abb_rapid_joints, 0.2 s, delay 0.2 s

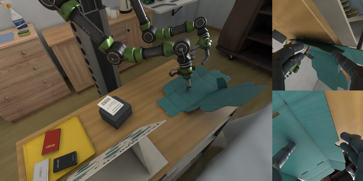R joints -29 34 73 -15 -87 -111, 614 109 858, -12 37 -92, -78 54 32, 91, tips 0 -55 146, 12 54 147, -12 54 146. L joints 28 15 95 35 -81 -144, 590 301 888, 19 -79 -58, 77 49 -41, 56, tips 0 38 146, 12 -36 147, -12 -36 147. Torso joints 574. Base. Camera 867 -492 1430, -52 46 -72, 71 70 -8
T_ROB_R: MoveAbsJ [-29.5,33.8,72.6,-14.9,-86.8,-110.8], vmax, fine, tool0;
T_ROB_R: g_MoveTo 91.2;
T_ROB_R: Set_thumb [0.0,-54.5,146.0];
T_ROB_R: Set_index [11.5,53.7,146.9];
T_ROB_R: Set_middle [-11.5,53.9,146.4];
T_ROB_L: MoveAbsJ [28.3,15.1,95.3,34.7,-81.1,-143.9], vmax, fine, tool0;
T_ROB_L: g_MoveTo 56.4;
T_ROB_L: Set_thumb [0.0,37.5,145.8];
T_ROB_L: Set_index [11.5,-35.9,146.9];
T_ROB_L: Set_middle [-11.5,-36.1,146.9];
Set_torso [574.1];
Set_base [0.0,0.0,0.0];

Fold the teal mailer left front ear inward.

T_ROB_R: MoveAbsJ [-29.0,34.0,70.9,-13.2,-86.4,-110.9], vmax, fine, tool0;
T_ROB_R: g_MoveTo 95.4;
T_ROB_R: Set_thumb [0.0,-58.0,145.6];
T_ROB_R: Set_index [11.5,54.5,146.8];
T_ROB_R: Set_middle [-11.5,54.3,146.3];
T_ROB_L: MoveAbsJ [31.4,17.6,92.6,32.1,-80.8,-142.5], vmax, fine, tool0;
T_ROB_L: g_MoveTo 56.7;
T_ROB_L: Set_thumb [0.0,37.1,145.1];
T_ROB_L: Set_index [11.5,-35.9,147.4];
T_ROB_L: Set_middle [-11.5,-35.9,147.4];
Set_base [0.1,0.2,0.0];
